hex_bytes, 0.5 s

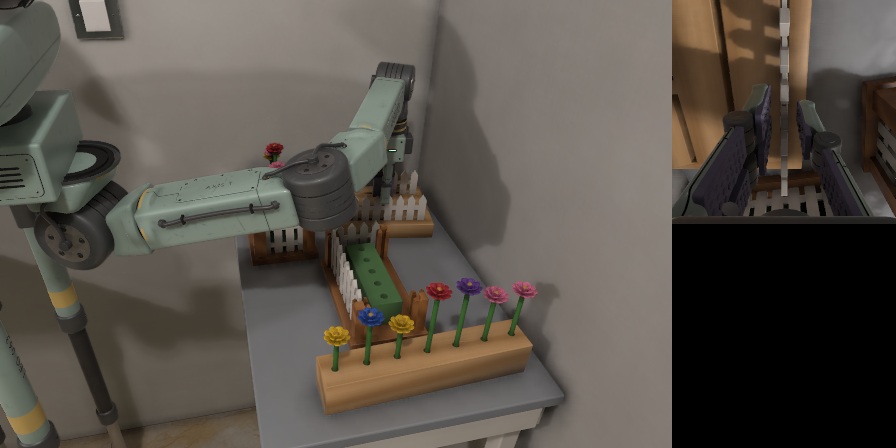R 121 556 966, 0 100 0, 6 0 -100, 20. Camera 662, 2 55 83, 100 -3 0

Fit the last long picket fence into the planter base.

8018028C7800800800D55
